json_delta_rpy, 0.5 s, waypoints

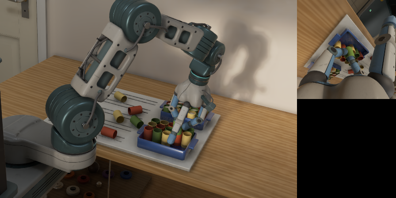R 403 -346 116, 5 17 -98, 0 98 17, 0, tips 0 -8 157, 119 0 143, 0 10 157, -119 0 143. Base. Camera -736 -620 764, 85 29 -44, 37 -93 9

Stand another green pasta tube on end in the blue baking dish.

{"arm": {"position": {"x": -0.1, "y": 0.0, "z": -15.2}, "rotation": {"roll": 0.1, "pitch": 1.7, "yaw": 0.0}, "thumb": {"thumb_x": 0.0, "thumb_y": 1.3, "thumb_z": -1.0}, "index": {"index_x": 0.5, "index_y": 0.0, "index_z": 0.0}, "middle": {"middle_x": 0.0, "middle_y": -2.6, "middle_z": -1.1}, "ring": {"ring_x": -0.5, "ring_y": 0.0, "ring_z": 0.0}}}
